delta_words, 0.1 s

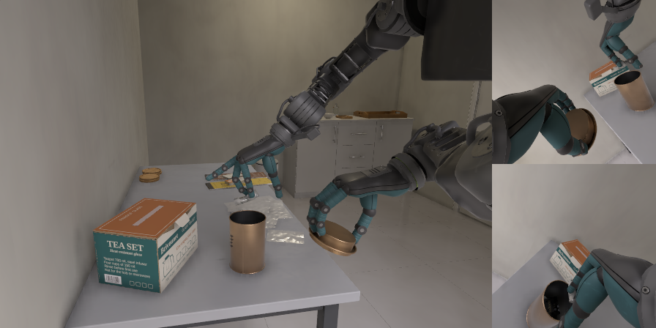R 11 246 716, -11 99 -1, -98 -11 -15, 54, tips 16 -21 120, 18 44 123, 4 52 123, -17 144 99. L 157 248 529, -36 93 -2, 93 36 7, 64, tips 15 -7 125, 21 -85 125, 4 -87 125, -12 -81 122. Base. Camera 431, 0 24 97, 100 0 0

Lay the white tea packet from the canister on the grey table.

R right 0 tipaway 0 close 1t500500500i499504501m501498499r500502496 L close 15t503446483i500533493m500519496r501507499 B500500500
